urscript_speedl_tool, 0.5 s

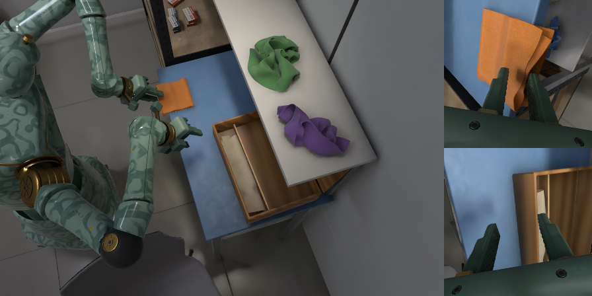R -92 1005 463, 50 82 28, 72 -57 40, 49. L -230 1114 678, 66 72 21, -69 70 -21, 24. Base. Camera 1144, 0 92 40, 100 0 0

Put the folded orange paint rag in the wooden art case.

speedl(in_tool([0.001, 0.000, -0.001, 0.00, 0.00, 0.00]), a=5) # right
rq_move(142) # right
speedl(in_tool([-0.020, -0.020, -0.065, -0.06, 0.06, -0.14]), a=5) # left
rq_move(180) # left
set_base([0.000, 0.000, 0.000])
